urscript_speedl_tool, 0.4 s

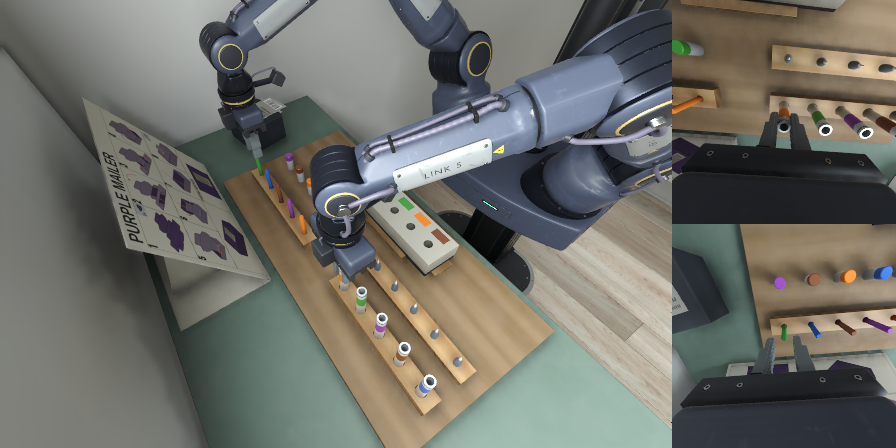R -208 491 586, 0 100 -1, 55 0 -84, 26. L -7 509 275, 0 100 0, 55 0 -84, 16. Camera 611, -3 80 60, 100 4 0

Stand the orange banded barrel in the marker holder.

speedl(in_tool([0.000, 0.000, 0.000, 0.00, 0.00, 0.00]), a=5) # right
rq_move(196) # right
speedl(in_tool([0.011, -0.002, -0.101, 0.00, -0.01, 0.09]), a=5) # left
rq_move(232) # left
